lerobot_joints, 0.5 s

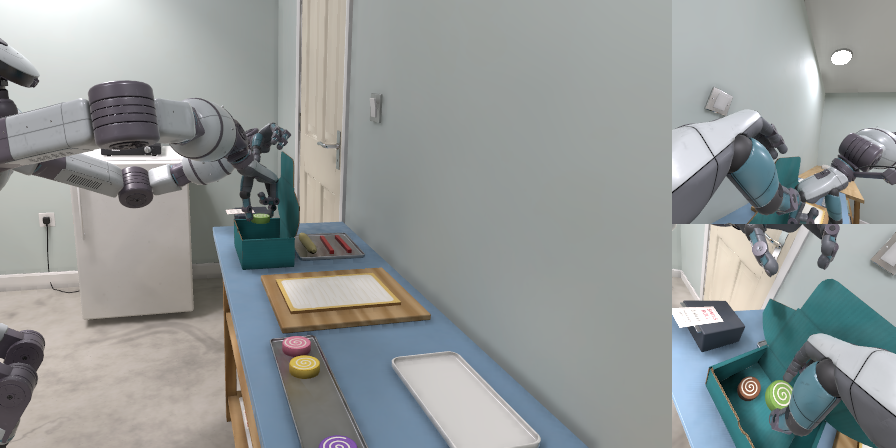R joints -34 139 68 104 74 -51 50, 820 -85 135, 0 -1 -100, 93 37 0, 32, tips 21 22 154, 21 93 155, 9 54 91. L joints 95 27 -32 71 129 -64 -23, 872 51 296, -29 -88 -37, -60 47 -65, 63, tips 21 -16 153, 30 -99 155, 6 -100 154. Torso joints 277. Base. Camera 459 -1631 531, 35 90 -26, 94 -35 3
{"right_j1.pos": -33.8, "right_j2.pos": 139.2, "right_j3.pos": 67.6, "right_j4.pos": 104.0, "right_j5.pos": 74.1, "right_j6.pos": -50.7, "right_j7.pos": 50.0, "right_grip.pos": 26, "right_thumb_x.pos": 21.4, "right_thumb_y.pos": 21.8, "right_thumb_z.pos": 153.5, "right_index_x.pos": 21.5, "right_index_y.pos": 93.2, "right_index_z.pos": 154.8, "right_middle_x.pos": 8.7, "right_middle_y.pos": 54.1, "right_middle_z.pos": 91.2, "left_j1.pos": 95.0, "left_j2.pos": 27.0, "left_j3.pos": -31.6, "left_j4.pos": 71.4, "left_j5.pos": 129.2, "left_j6.pos": -63.6, "left_j7.pos": -22.7, "left_grip.pos": 53, "left_thumb_x.pos": 21.3, "left_thumb_y.pos": -16.4, "left_thumb_z.pos": 153.2, "left_index_x.pos": 29.8, "left_index_y.pos": -99.5, "left_index_z.pos": 154.7, "left_middle_x.pos": 6.0, "left_middle_y.pos": -100.1, "left_middle_z.pos": 154.2, "t1.pos": 277.2, "forward.pos": 0.0, "left.pos": 0.0, "turn_left.pos": 0.0}

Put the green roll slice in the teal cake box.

{"right_j1.pos": -37.1, "right_j2.pos": 139.2, "right_j3.pos": 66.6, "right_j4.pos": 103.4, "right_j5.pos": 70.0, "right_j6.pos": -48.0, "right_j7.pos": 51.8, "right_grip.pos": 25, "right_thumb_x.pos": 21.5, "right_thumb_y.pos": 23.1, "right_thumb_z.pos": 153.6, "right_index_x.pos": 21.5, "right_index_y.pos": 92.0, "right_index_z.pos": 154.7, "right_middle_x.pos": 8.7, "right_middle_y.pos": 54.2, "right_middle_z.pos": 91.4, "left_j1.pos": 95.2, "left_j2.pos": 27.0, "left_j3.pos": -31.7, "left_j4.pos": 71.5, "left_j5.pos": 129.2, "left_j6.pos": -63.5, "left_j7.pos": -22.6, "left_grip.pos": 53, "left_thumb_x.pos": 21.0, "left_thumb_y.pos": -16.2, "left_thumb_z.pos": 153.2, "left_index_x.pos": 29.7, "left_index_y.pos": -99.7, "left_index_z.pos": 154.7, "left_middle_x.pos": 6.0, "left_middle_y.pos": -100.3, "left_middle_z.pos": 154.2, "t1.pos": 275.4, "forward.pos": 0.1, "left.pos": -0.2, "turn_left.pos": 0.0}
